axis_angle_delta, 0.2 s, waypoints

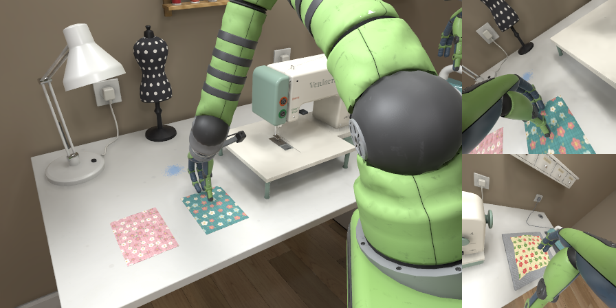R 740 13 317, 0 0 -100, 100 0 0, 118, tips 15 -28 141, 23 110 144, 6 110 144. L 376 603 28, -3 -8 -100, -71 -70 8, 34, tips 15 -16 147, 23 -65 144, 6 -65 144. Camera -355 335 608, 83 22 -51, 26 -97 -1

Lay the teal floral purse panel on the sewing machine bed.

right position: 0.0 0.0 0.1
left position: 0.2 0.1 -0.6; gripper: 3.4; thumb: 0.0 0.1 0.0; index: 0.0 0.0 0.0; middle: 0.0 0.1 0.0
